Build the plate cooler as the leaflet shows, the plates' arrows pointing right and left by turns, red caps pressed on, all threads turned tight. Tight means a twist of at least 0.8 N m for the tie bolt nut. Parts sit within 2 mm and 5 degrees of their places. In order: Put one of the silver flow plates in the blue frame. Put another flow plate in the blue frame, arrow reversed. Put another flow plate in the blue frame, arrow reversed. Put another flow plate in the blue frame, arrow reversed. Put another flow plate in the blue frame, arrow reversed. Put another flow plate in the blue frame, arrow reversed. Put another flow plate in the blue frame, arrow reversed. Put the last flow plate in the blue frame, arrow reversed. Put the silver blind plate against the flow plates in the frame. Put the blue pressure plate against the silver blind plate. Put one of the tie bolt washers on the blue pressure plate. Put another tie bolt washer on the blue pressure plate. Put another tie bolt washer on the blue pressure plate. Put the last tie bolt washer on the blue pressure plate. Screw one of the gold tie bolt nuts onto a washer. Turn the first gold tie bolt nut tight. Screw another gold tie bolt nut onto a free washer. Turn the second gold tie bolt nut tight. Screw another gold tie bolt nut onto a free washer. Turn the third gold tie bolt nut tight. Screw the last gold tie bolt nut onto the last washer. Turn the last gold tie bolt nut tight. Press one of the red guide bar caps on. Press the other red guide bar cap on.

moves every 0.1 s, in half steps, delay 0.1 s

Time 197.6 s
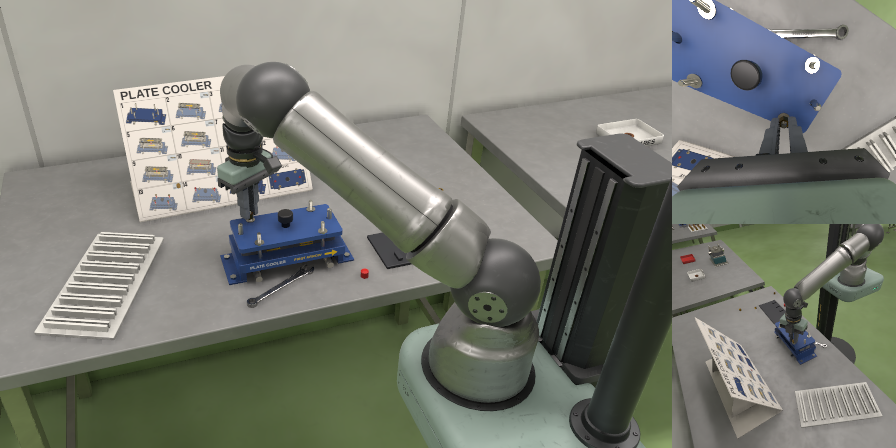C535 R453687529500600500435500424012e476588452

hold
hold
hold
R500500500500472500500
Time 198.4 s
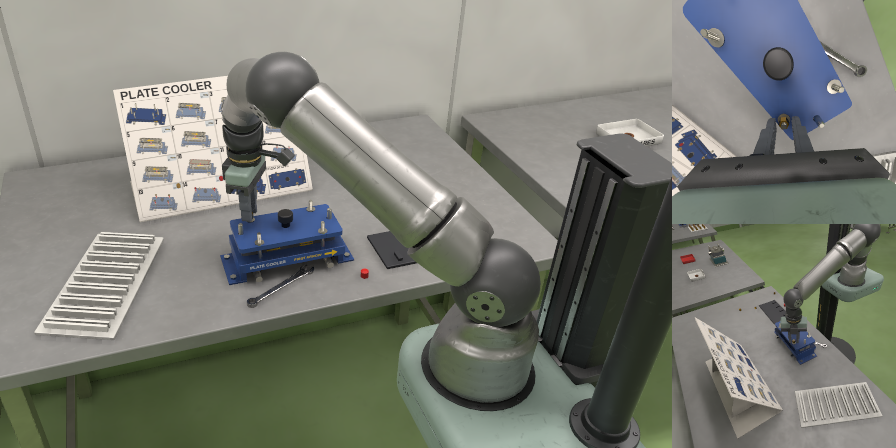C535 R453687529500600500489500401022e479585454

R500500500500382500500
R500500500500384500500
R501500498500384500500
R500500500500382500500
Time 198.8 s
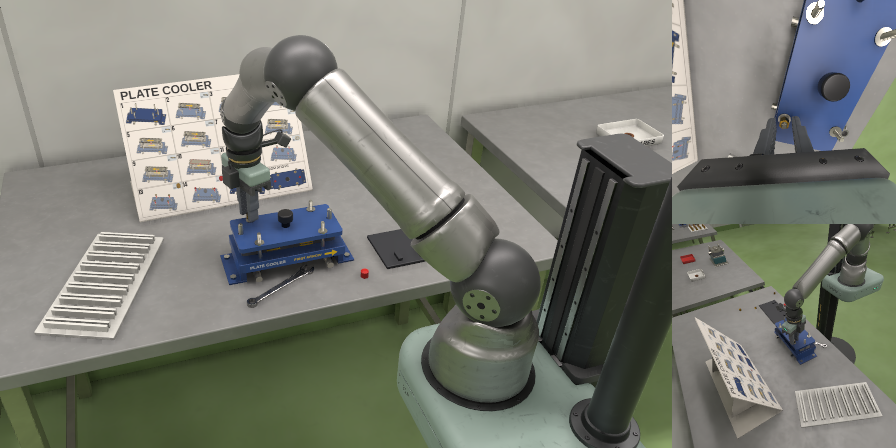C535 R453687528500600500571500429022e485581459

R502500501500384500500
R502500501500384500500
R501500498498384499500
R500500500498384499500
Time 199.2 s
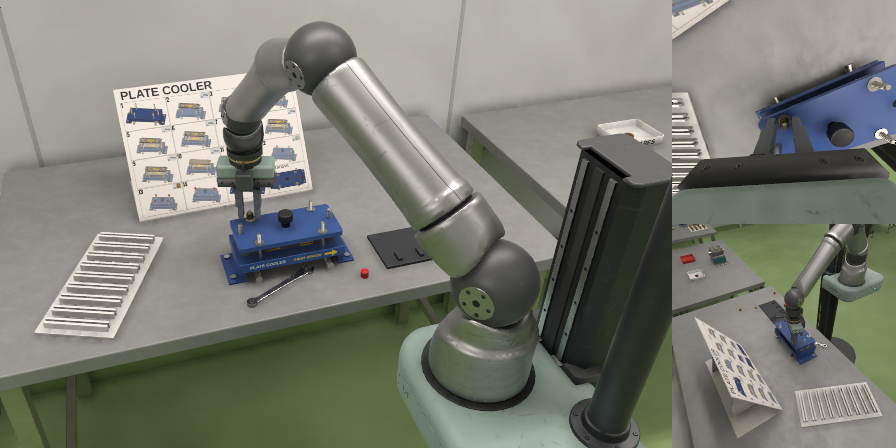C535 R454687528500600501599500511022e492578464

R500500500500382500500
R502500501500384500500
R502500501500384500500
R499502502500384500500
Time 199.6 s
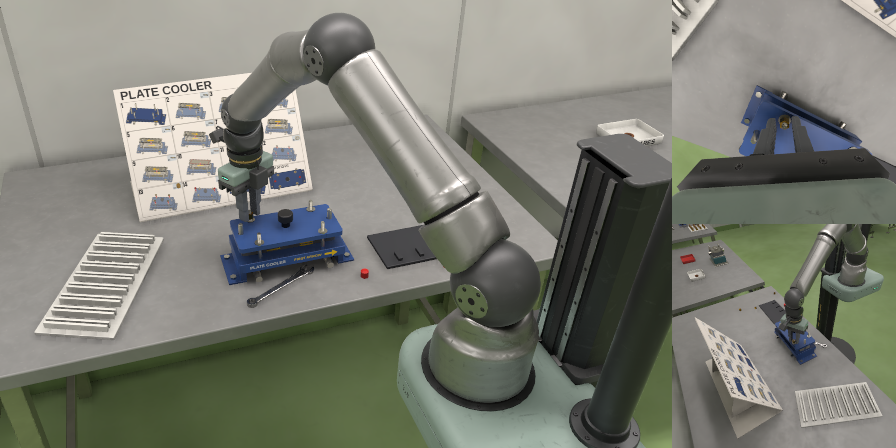C535 R454687529500600500553500585022e498577469

R500502500500384500500
R500502500498384499500
R500500500498382499500
R500500500500382500500
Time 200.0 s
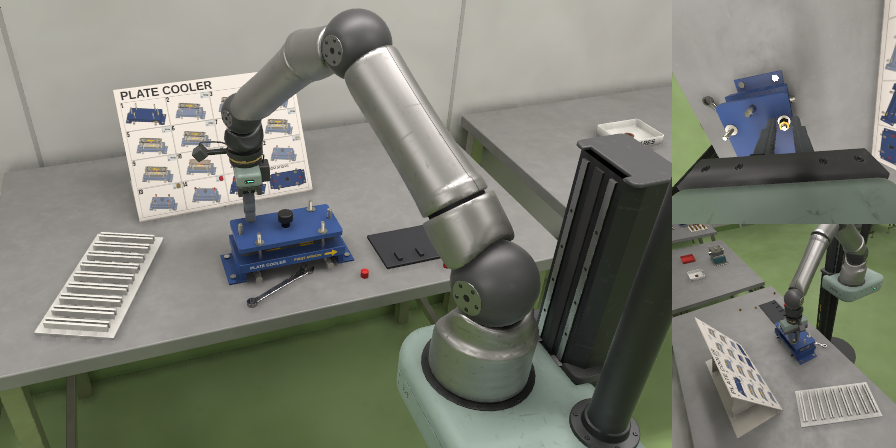C535 R454687529500600500467500594022e504577475

R500500500500384500500
R500500500500384500500
R500500500499384502500
R500502500499384502500
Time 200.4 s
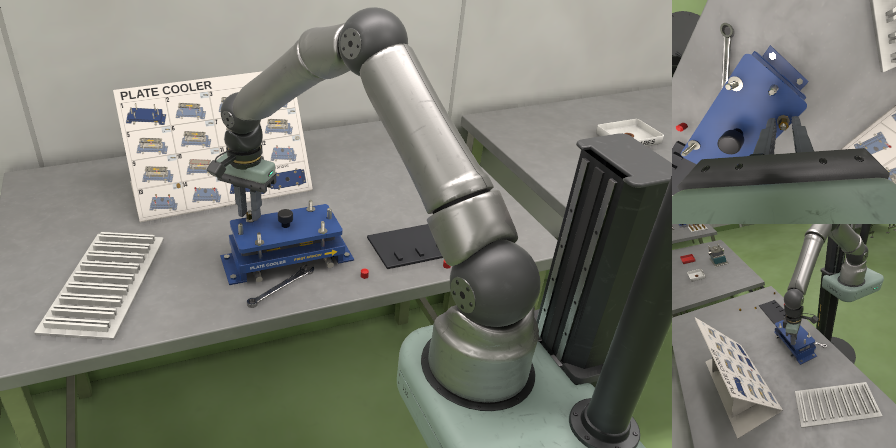C535 R454687529500600500405500533022e511578480

R500502500500384500500e532516529
R500502500500384500500
R500500500500384500500
R500500500500410500500
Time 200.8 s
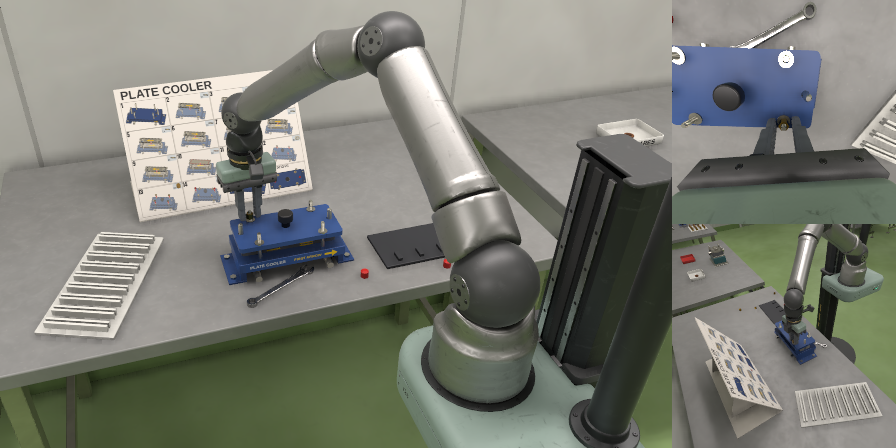C535 R454688529500600500415500447022e518581487

R500500500500458500500
R500500500
hold
hold
R500500500500500500478
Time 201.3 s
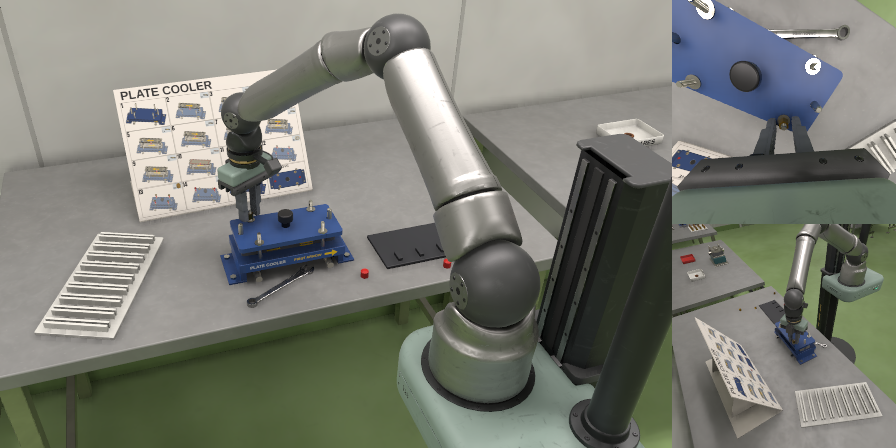C535 R454688529500600500435500424022e520582489

hold
hold
hold
R500500500500528500500
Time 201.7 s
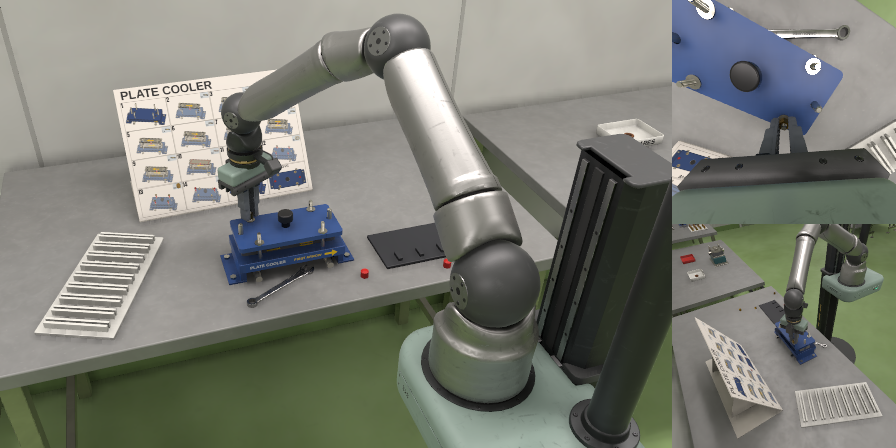C535 R454688529500600500435500424012e520582489

R500500500500574500500
R500500500500606500500
R501500498500616500500
R499500497500616500500
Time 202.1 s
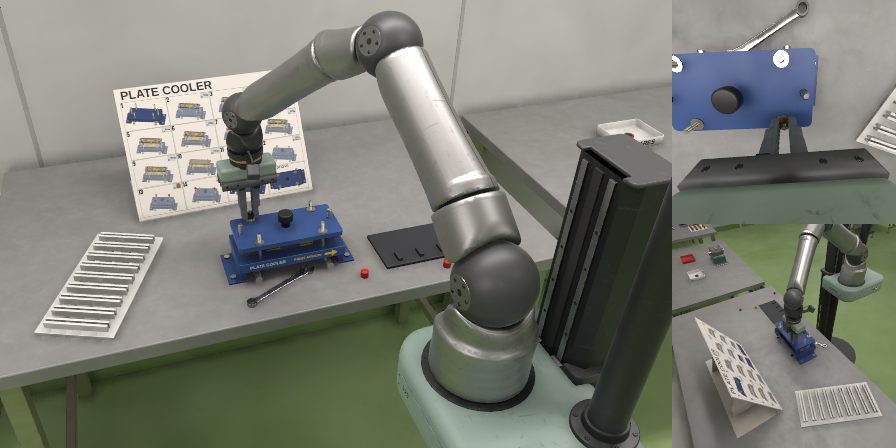C535 R454688529500600500403500474012e517580486

R499500497500616500500
R498500499500616500500
R498500499500616500500
R498500499500616500500
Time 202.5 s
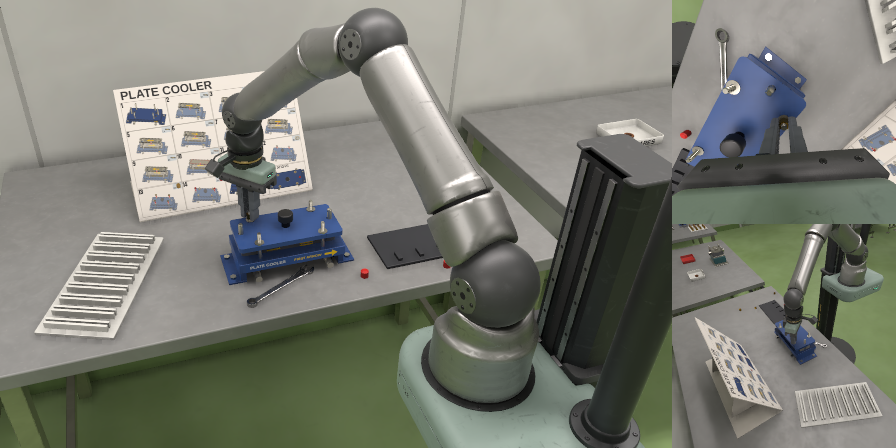C535 R454688529500600500419500559012e511578480

R498502499500616500500
R498502499500618500500
R498502499500616500500
R498502499500616500500
